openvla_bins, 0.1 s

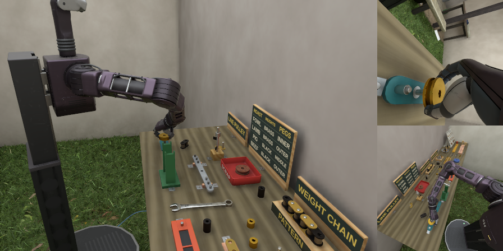R -121 52 1303, 14 59 79, -94 -18 30, 49, tips 13 9 105, 20 69 105, 6 72 106, -8 36 47, -18 35 43. Base. Camera 593, 0 -93 -37

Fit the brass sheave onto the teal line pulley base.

128 132 129 128 128 128 108 128 128 128 128 128 128 128 128 128 128 128 128 128 128 128 128 128 128
